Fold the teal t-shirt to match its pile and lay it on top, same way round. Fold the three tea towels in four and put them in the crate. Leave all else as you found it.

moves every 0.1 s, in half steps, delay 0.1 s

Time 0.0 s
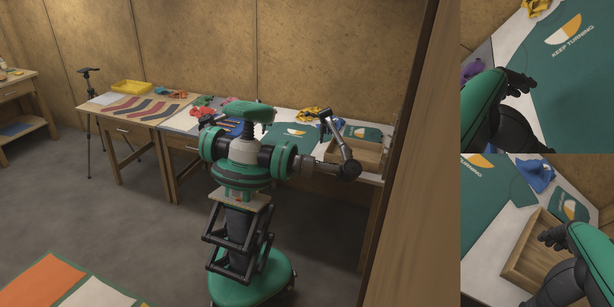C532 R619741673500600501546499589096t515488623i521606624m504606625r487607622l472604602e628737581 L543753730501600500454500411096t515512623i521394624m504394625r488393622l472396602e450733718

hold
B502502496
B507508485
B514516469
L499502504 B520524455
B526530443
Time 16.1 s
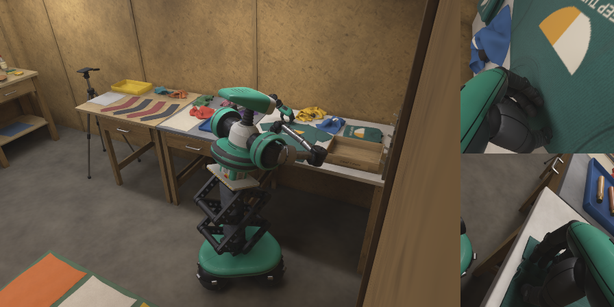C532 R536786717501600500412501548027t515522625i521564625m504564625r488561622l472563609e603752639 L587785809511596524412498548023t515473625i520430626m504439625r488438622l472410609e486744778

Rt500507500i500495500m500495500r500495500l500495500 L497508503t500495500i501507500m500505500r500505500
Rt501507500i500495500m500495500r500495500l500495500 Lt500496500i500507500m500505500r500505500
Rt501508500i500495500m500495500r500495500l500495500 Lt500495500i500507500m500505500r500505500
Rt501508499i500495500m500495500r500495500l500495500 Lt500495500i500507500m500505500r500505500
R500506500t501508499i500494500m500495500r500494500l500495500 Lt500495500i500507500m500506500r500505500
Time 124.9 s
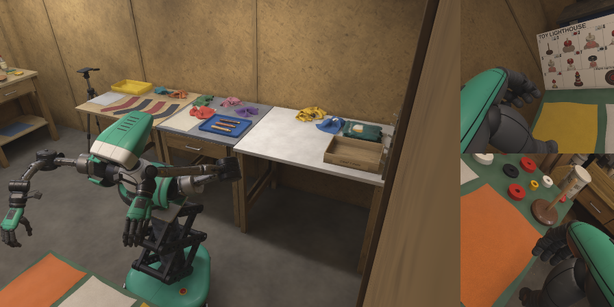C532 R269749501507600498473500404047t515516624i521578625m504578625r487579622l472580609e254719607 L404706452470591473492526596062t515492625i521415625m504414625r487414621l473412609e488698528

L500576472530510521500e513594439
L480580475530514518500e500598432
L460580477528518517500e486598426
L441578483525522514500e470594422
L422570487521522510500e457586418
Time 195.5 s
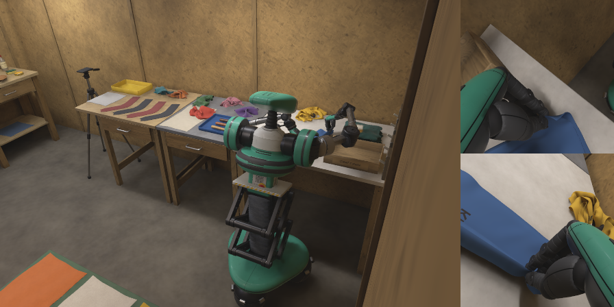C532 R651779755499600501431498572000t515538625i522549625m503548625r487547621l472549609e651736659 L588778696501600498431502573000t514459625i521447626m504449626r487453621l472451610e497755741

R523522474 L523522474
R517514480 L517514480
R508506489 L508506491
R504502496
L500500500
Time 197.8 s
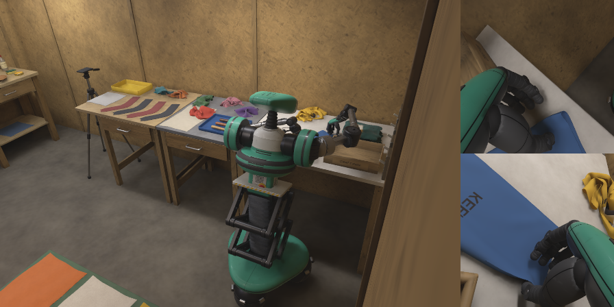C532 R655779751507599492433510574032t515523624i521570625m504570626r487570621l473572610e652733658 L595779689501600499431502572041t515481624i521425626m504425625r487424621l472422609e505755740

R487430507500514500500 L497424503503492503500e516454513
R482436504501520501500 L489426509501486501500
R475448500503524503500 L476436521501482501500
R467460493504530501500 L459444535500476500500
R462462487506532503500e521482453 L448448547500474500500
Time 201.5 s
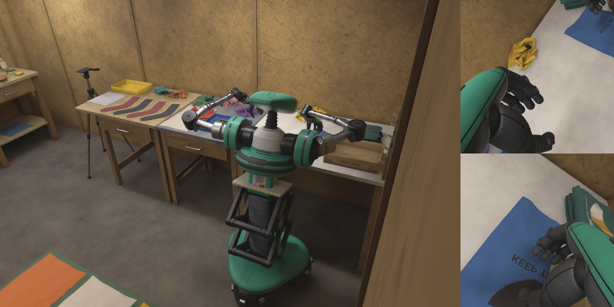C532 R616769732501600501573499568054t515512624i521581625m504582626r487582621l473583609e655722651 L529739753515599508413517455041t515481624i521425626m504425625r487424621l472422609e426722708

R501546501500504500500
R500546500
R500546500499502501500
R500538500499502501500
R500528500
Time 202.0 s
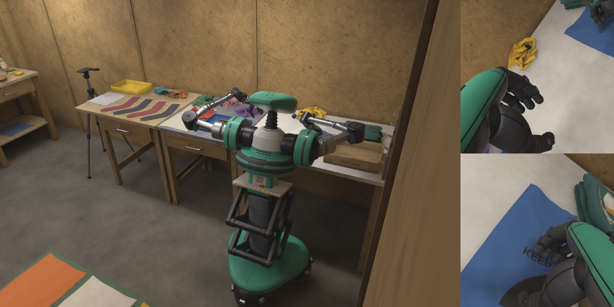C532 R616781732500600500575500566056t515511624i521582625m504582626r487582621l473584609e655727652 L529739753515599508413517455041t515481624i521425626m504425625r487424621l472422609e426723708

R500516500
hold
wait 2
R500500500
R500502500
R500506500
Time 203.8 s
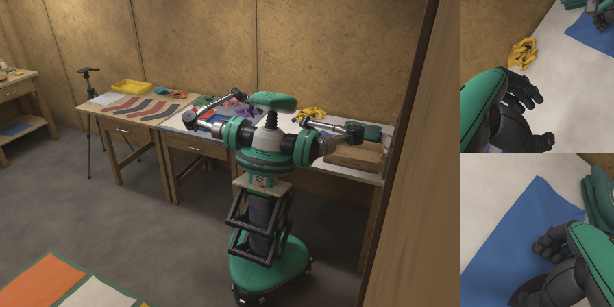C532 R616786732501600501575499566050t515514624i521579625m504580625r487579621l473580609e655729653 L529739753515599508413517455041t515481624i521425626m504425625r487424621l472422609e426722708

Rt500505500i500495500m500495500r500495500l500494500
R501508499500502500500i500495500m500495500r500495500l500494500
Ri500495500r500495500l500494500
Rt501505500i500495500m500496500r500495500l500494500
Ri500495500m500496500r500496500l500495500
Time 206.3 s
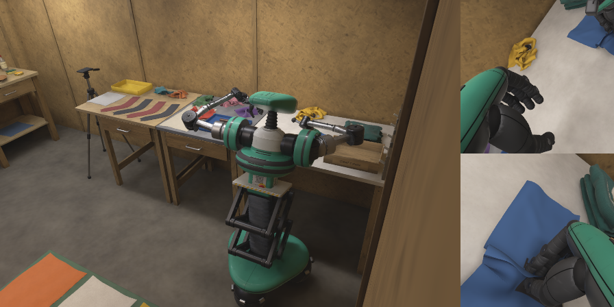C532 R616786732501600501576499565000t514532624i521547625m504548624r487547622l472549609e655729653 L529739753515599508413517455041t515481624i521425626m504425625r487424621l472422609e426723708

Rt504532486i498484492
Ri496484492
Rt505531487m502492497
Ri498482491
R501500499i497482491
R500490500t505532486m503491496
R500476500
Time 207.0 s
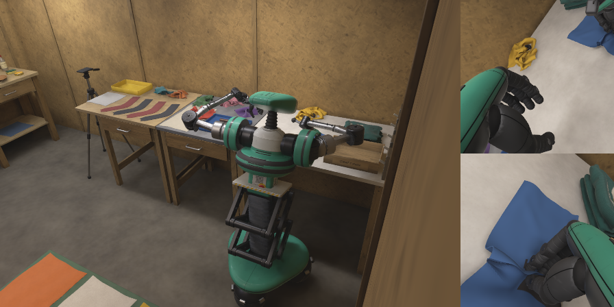C532 R616785732501600501576499565000t514535624i521549625m502547625r487547622l472549609e655729653 L529739753515599508413517455041t515481624i521425626m504425625r487424621l472422609e426723708

R500458500500498500500
R501446499
R500440500
R500442500e497472500
R500444500499500501500e497470500
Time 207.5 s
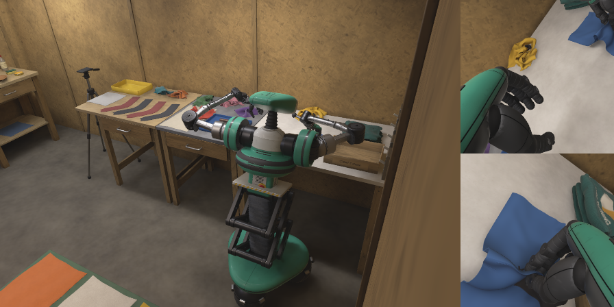C532 R616774732501600501575499566000t514535624i522549625m506548626r487547622l472549609e655724652 L529739753515599508413517455041t515481624i521425626m504425625r487424621l472422609e426722708

R500444500
R500444500
R500440500
R500442500
R500442500499498499500
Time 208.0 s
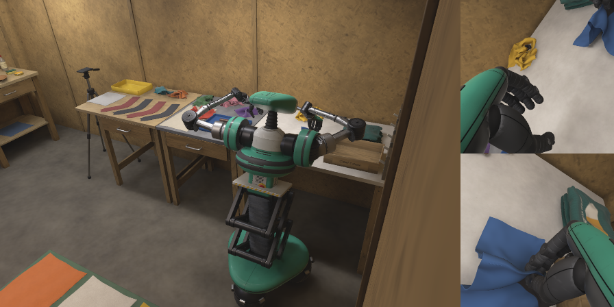C532 R616759732500600500575500566000t514535624i522549625m506548626r487547622l472549609e654718652 L529739753515599508413517455041t515481624i521425626m504425625r487424621l472422609e426723708

R500444500500496500500
R500442500500496500500e497472494
R500444500500494500500
R500442500500492500500
R500444500500492500500
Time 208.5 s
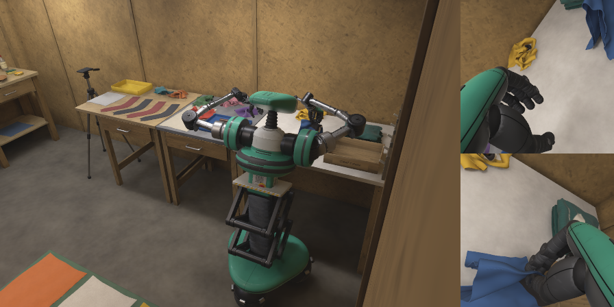C532 R616745732501600500573499569000t514535624i522549625m506548626r487547622l472549609e653712651 L529739753515599508413517455041t515481624i521425626m504425625r487424621l472422609e426722708

R500442500500490500500
R500442500500490500500
R499448499500490500500
R500458500500492500500
R500472500500494500500
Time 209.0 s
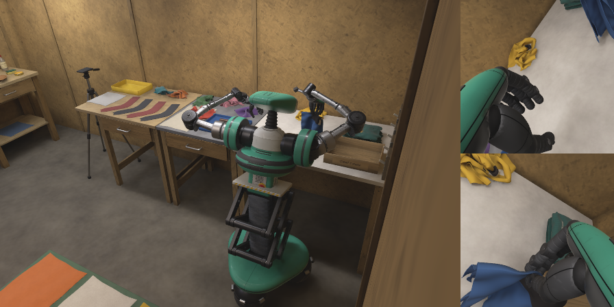C532 R616731732501600500567500574000t515535624i522549625m506548626r487547622l472549609e652708651 L529739753515599508413517455041t515481624i521425626m504425625r487424621l472422609e426722708

R500484500
hold
hold
hold
hold
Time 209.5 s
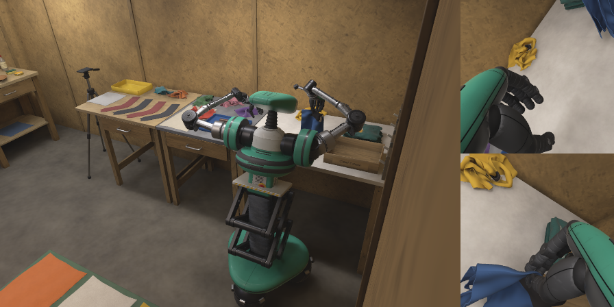C532 R616728732501600500565500576000t515535624i522549625m506548626r487547622l472549609e652708651 L529739753515599508413517455041t515481624i521425626m504425625r487424621l472422609e426722708

hold
hold
hold
hold
hold
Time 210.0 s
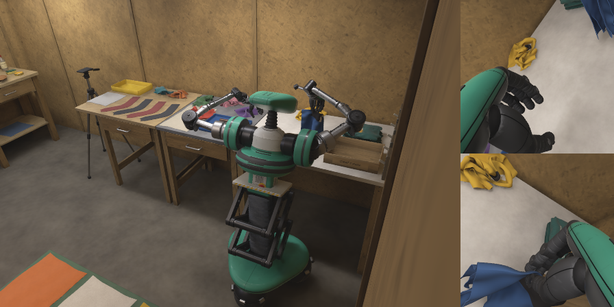C532 R616728732501600500565500576000t515535624i522549625m506548626r487547622l472549609e652708651 L529739753515599508413517455041t515481624i521425626m504425625r487424621l472422609e426722708

hold
hold
hold
hold
hold
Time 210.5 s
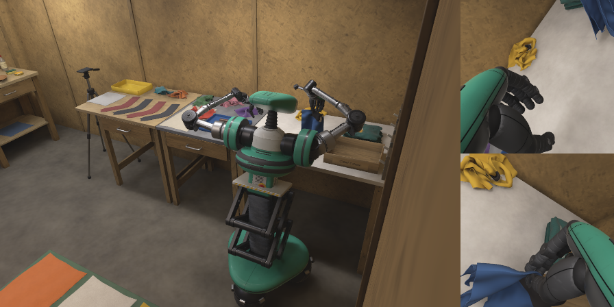C532 R616728732501600500565500576000t515535624i522549625m506548626r487547622l472549609e652708651 L529739753515599508413517455041t515481624i521425626m504425625r487424621l472422609e426722708

hold
hold
hold
hold
hold
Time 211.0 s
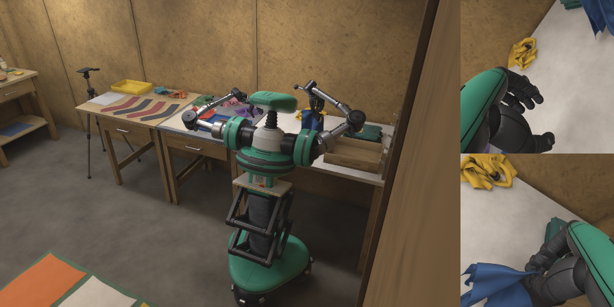C532 R616728732501600500565500576000t515535624i522549625m506548626r487547622l472549609e652708651 L529739753515599508413517455041t515481624i521425626m504425625r487424621l472422609e426722708

hold
hold
hold
hold
hold
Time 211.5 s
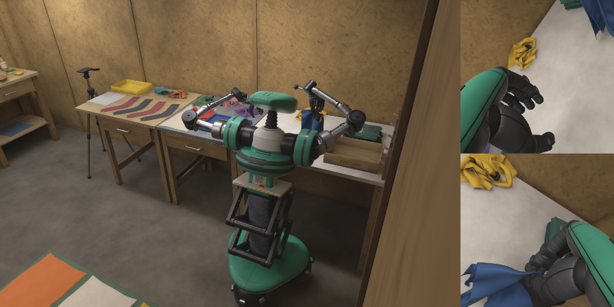C532 R616728732501600500565500576000t515535624i522549625m506548626r487547622l472549609e652708651 L529739753515599508413517455041t515481624i521425626m504425625r487424621l472422609e426722708

hold
hold
B500505500
B499517501
B498530502
B497536502
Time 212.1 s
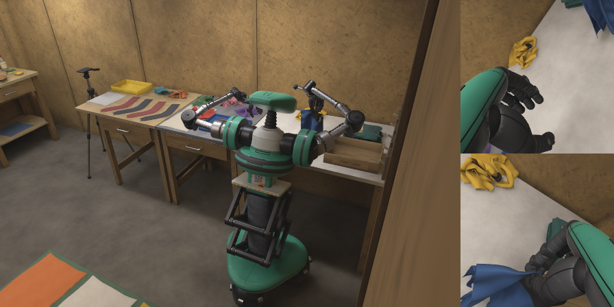C532 R612729735500600500565500576000t515535624i522549625m506548626r487547622l472549609e646708654 L524739755515599508413517455041t515481624i521425626m504425625r487424621l472422609e420722710

B497533502
B498522501
hold
hold
hold
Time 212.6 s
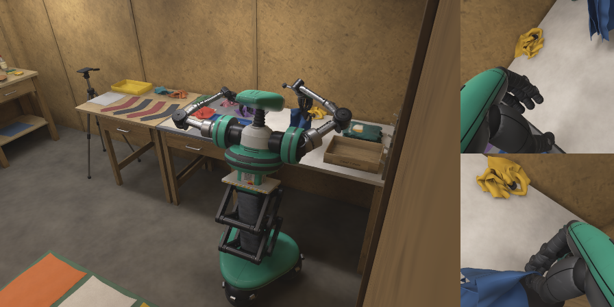C532 R601728739501600500565500576000t515535624i522549625m506548626r487547622l472549609e638708658 L514739759515599508413517454041t515481624i521425626m504425625r487424621l472422609e412722713

hold
R493498501500498500500
hold
hold
hold
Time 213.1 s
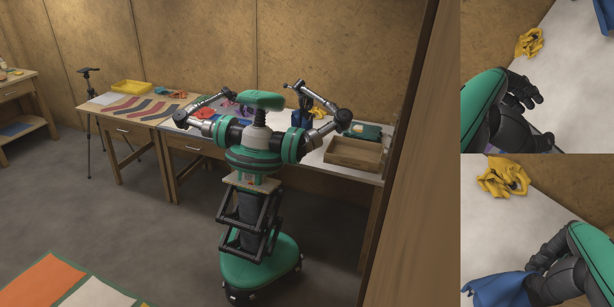C532 R601729739501600500564500577000t515535624i522549625m506548626r487547622l472549609e638708658 L514739759515599508413517454041t515481624i521425626m504425625r487424621l472422609e411722713

hold
hold
hold
hold
hold
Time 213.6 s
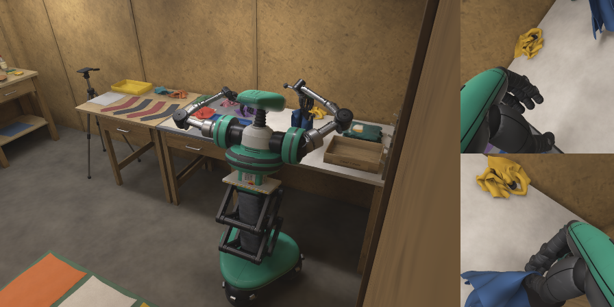C532 R601729739501600500564500576000t515535624i522549625m506548626r487547622l472549609e638708658 L514739759515599508413517454041t515481624i521425626m504425625r487424621l472422609e412722713

hold
hold
hold
hold
hold
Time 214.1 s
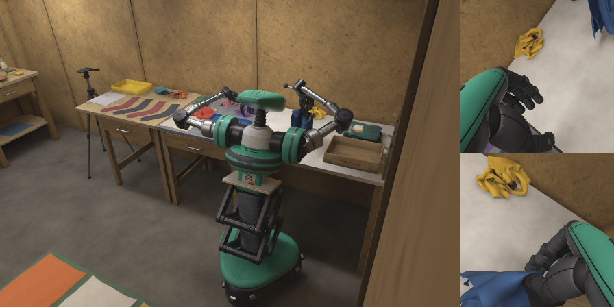C532 R601729739501600500564500576000t515535624i522549625m506548626r487547622l472549609e638708658 L514739759515599508413517454041t515481624i521425626m504425625r487424621l472422609e412722713

hold
R501498499
R507494496500494500500
R514488489501488499500
R524482482500480497500
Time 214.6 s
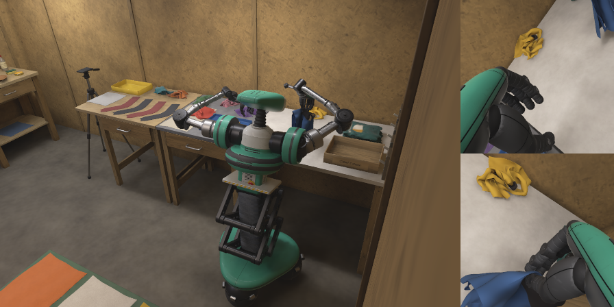C532 R603728738501600500561499579000t515535624i522549625m506548626r487547622l472549609e639708656 L514739759515599508413517454041t515481624i521425626m504425625r487424621l472422609e412722713

R532478476500474497500
R537476474500472497500
R537476474500472497500
R535478473500472497500
R535478473500472497500
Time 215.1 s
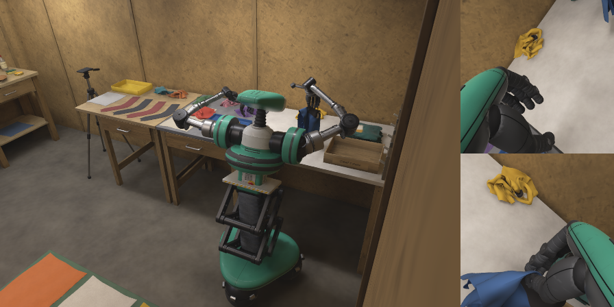C532 R611722732504600500541498591000t515535624i522549625m506547626r487547622l472549609e643711645 L514739759515599508413517454041t515481624i521425626m504425625r487424621l472422609e412722713

R538480473500472497500
R538482473499472496500
R538484473499472496500
R537486472499472496500e507508462
R537488472499472496500e506508463
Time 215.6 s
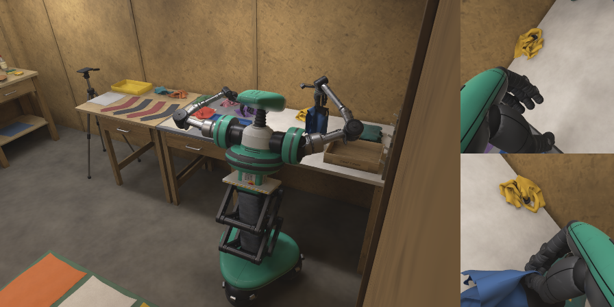C532 R621718725507600500517498599000t515536624i522549625m506547626r487547622l472549609e646714635 L514739759515599508413517454041t515481624i521425626m504425625r487424621l472422609e411722713

R537490472499472496500e506508466
R537494472499472496500e504510470
R537494472499472496500e504510470
R538496470497472494500e503508472
R538498470497472494500
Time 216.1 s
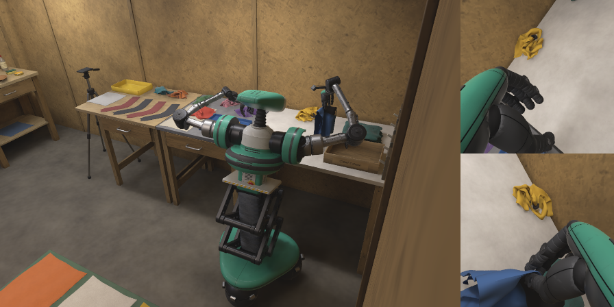C532 R631716718511599501492500600000t515536624i522549625m506547626r487547622l472549609e646716627 L514739759515599508413517454041t515481624i521425626m504425625r487424621l472422609e411722713

R537500469494472494500
R537502469494470494500
R535500470494470494500
R535500470496472493500
R537500469494472492500
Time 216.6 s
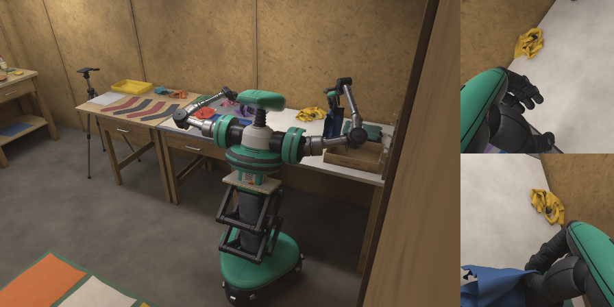C532 R640717710516599500467505594000t515536624i522549625m506547626r487547622l472549609e647718623 L514739759515599508413517454041t515481624i521425626m504425625r487424621l472422609e411722713

R537500469494470492500
R537500469493470493500
R537502469491472492500
R538502467491474492500
R540502466491474492500
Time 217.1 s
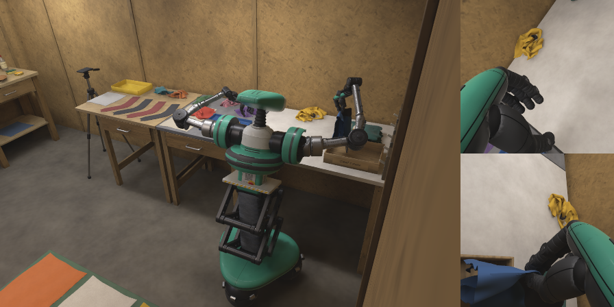C532 R650717703523597499445514583000t515536624i522549625m506547626r487547622l472549609e647719621 L514739759515599508413517454041t515481624i521425626m504425625r487424621l472422609e411722713

R541502467493474493500
R541502467494476492500
R544502467494476492500
R545502466493478490500
R547506467493478493500e500496497
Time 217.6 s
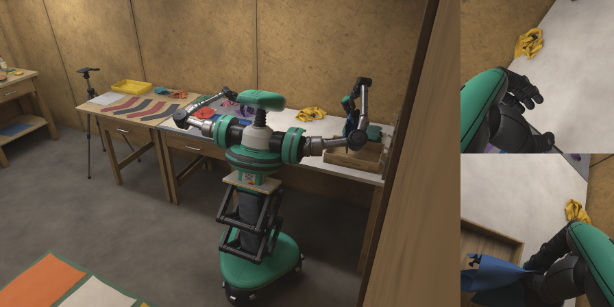C532 R662718694530595500430522568000t516536624i522549625m506547626r487547622l472549609e647719621 L514739759515599508413517454041t515481624i521425626m504425625r487424621l472422609e411722713

R549508467494480492500e500496494
R551516466494482492500e501500493
R552524465494482492500e501506493
R558530464494482492500e501506490
R559532463494484492500e500506486
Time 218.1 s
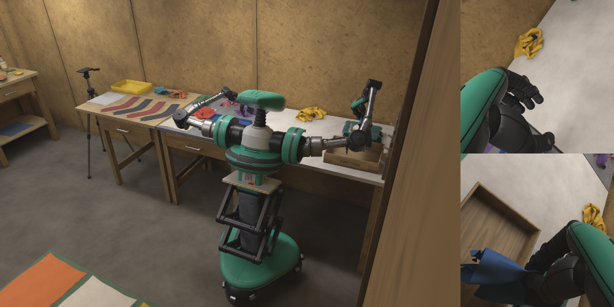C532 R675723686536593501421530554000t516536624i522549625m506547626r487547622l472549609e646719619 L514739759515599508413517454041t515481624i521425626m504425625r487424621l472422609e412722713

R561536462494484492500e499506487
R559538463494486492500e500506489
R549534470496488493500
R537524477497492494500
R518512487
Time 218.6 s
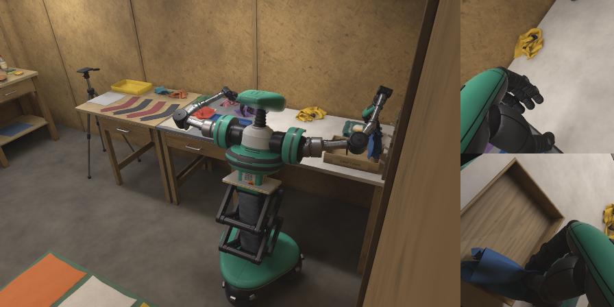C532 R689731678541591502418537543000t516536624i522549625m506547626r487547622l472549609e646721617 L514739759515599508413517454041t515481624i521425626m504425625r487424621l472422609e412722713

hold
hold
hold
hold
hold
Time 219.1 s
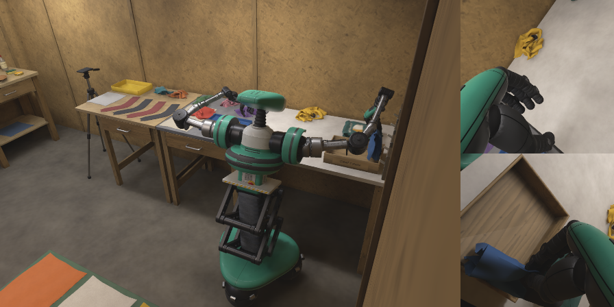C532 R690732677542591501418537543000t516536624i522549625m506547626r487547622l472549609e646721616 L514739759515599508413517454041t515481624i521425626m504425625r487424621l472422609e412722713

hold
hold
hold
hold
hold
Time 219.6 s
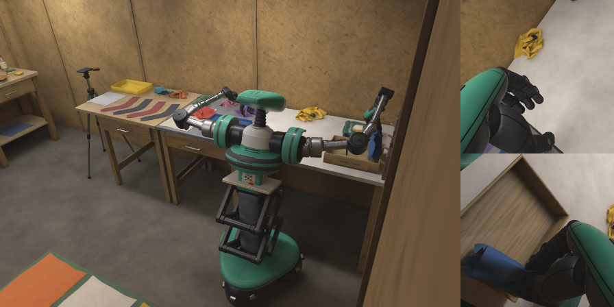C532 R690732677542591501418537543000t516536624i522549625m506547626r487547622l472549609e646721616 L514739759515599508413517454041t515481624i521425626m504425625r487424621l472422609e412722713

hold
hold
hold
hold
hold
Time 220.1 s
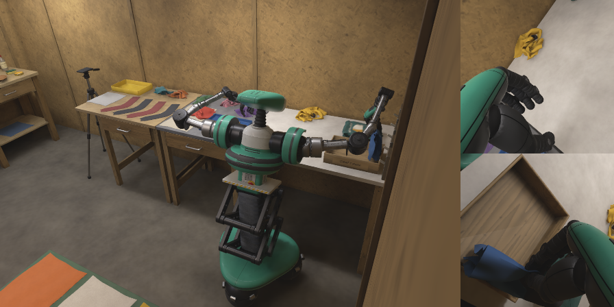C532 R690731677542591501418537543000t516536624i522549625m506547626r487547622l472549609e646721616 L514739759515599508413517454041t515481624i521425626m504425625r487424621l472422609e412722713

hold
hold
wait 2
R496508501
R490520501497500500500
R484532501
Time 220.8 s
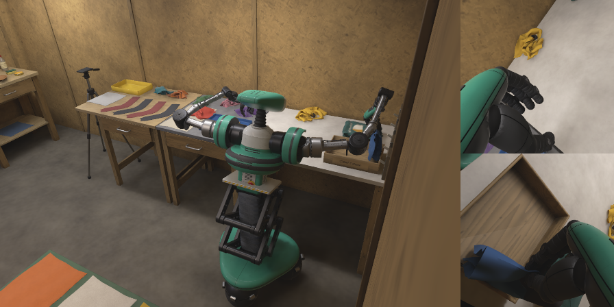C532 R689733677542591501418538543000t516536624i522549625m506547626r487547622l472549609e646722615 L514739759515599508413517454041t515481624i521425626m504425625r487424621l472422609e412722713

R479540504496502501500
R476542507496502504500
R475542511
R475540514497502503500
R472540514497502506500
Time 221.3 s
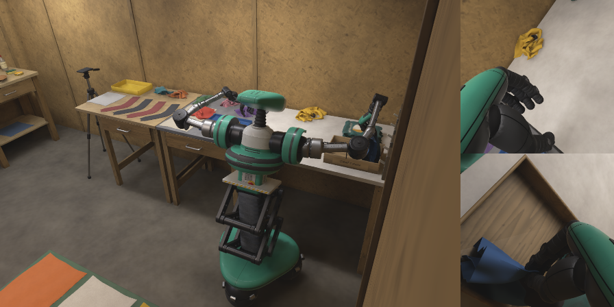C532 R683744679540591497418538543000t516536624i522549625m506547626r487547622l472549609e645725611 L514739759515599508413517454041t515481624i521425626m504425625r487424621l472422609e412722713

R470538516497502508500
R469538517497502508500
R469538517499502507500
R469536517500502508500
R469536517500502508500
